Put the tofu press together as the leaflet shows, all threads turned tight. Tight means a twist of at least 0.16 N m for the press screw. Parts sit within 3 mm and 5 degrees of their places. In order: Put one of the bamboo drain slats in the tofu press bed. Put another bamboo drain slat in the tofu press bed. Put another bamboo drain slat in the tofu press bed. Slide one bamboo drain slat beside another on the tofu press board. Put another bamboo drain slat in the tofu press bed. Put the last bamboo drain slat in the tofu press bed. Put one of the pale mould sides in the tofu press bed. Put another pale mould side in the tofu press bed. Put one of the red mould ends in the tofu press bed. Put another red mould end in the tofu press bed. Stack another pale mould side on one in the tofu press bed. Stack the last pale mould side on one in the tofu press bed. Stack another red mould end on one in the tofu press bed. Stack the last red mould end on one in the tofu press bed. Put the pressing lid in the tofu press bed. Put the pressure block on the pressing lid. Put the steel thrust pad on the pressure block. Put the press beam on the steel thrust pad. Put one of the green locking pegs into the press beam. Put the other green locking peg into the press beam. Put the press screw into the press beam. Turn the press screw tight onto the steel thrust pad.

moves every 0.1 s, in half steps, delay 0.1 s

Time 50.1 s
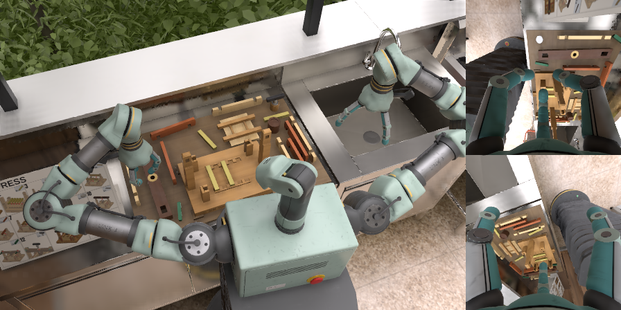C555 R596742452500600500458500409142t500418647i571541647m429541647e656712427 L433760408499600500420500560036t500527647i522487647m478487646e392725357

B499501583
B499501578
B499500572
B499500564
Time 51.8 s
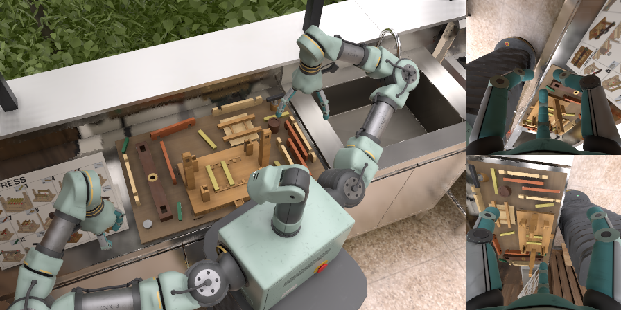C555 R556742465500600500493500400142t500418647i571541647m429541647e620712463 L418760366499600500404500527036t500527647i522487647m478487646e399725304

E480500
E451500
E415500
E383500
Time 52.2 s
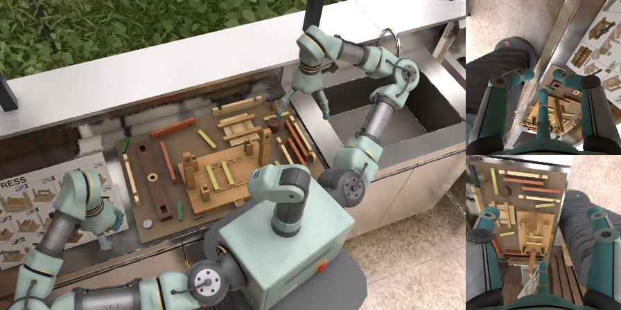C555 R556742466500600500493500400142t500418647i571541647m429541647e620712463 L418760366499600500404500527036t500527647i522487647m478487646e399725304

E359499
E348499
E351499
E367500
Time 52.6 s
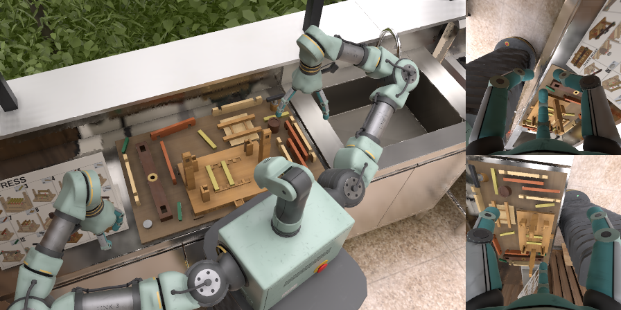C555 R556742466500600500493500400142t500418647i571541647m429541647e620712463 L418760366499600500404500527036t500527647i522487647m478487646e399725304

E395500
E432500
hold
hold
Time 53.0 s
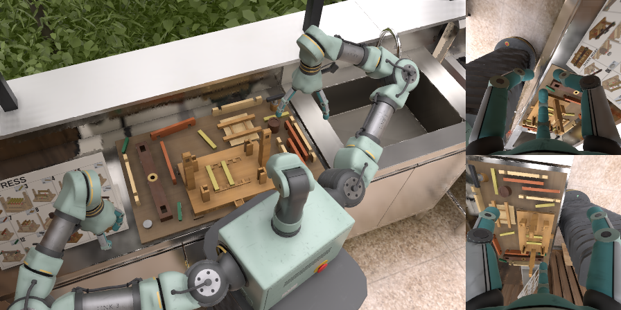C555 R556742466500600500493500400142t500418647i571541647m429541647e620712463 L419760366499600500404500527036t500527647i522487647m478487646e399725304

hold
hold
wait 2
R500504510498504500500t500502500i498499500m502499500
R499514526498510498500t500504501i495497502m505497502
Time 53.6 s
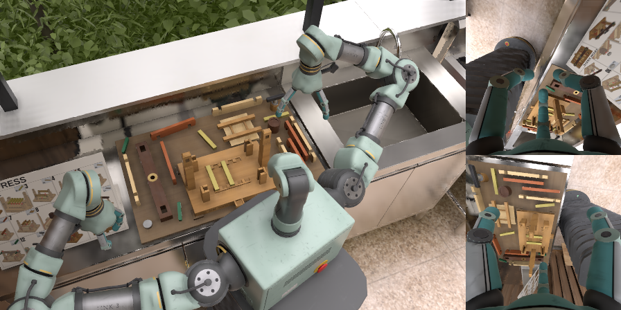C555 R556742466500600500493500400142t500418647i571541647m429541647e620712463 L418760366499600500404500527036t500527647i522487647m478487646e399725304

R496544550495518497500t500511504i485492505m515492505
R494576570495526495500t500502501i497498501m503498501
R493604584493530495500t500508502i490494503m510494503
R494618591493532495500t500497498i504502498m496502498
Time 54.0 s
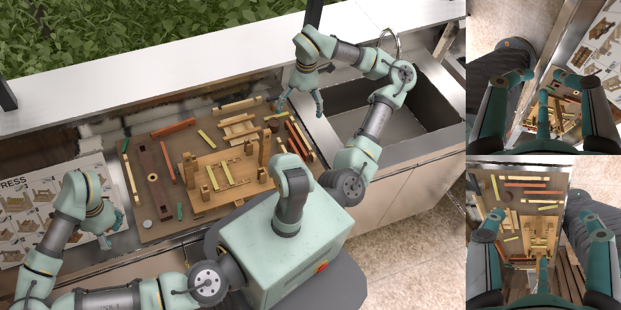C555 R555752475502600497482497402129t500425649i562536650m438536650e619717466 L418760366499600500404500527036t500527647i522487647m478487646e399725304

R494622593493532495500t500505501i493496501m507496501
R494622593493532495500t500494497i508505496m492505496
R492620590493532493500i507504497m493504497
R492620592493532493500
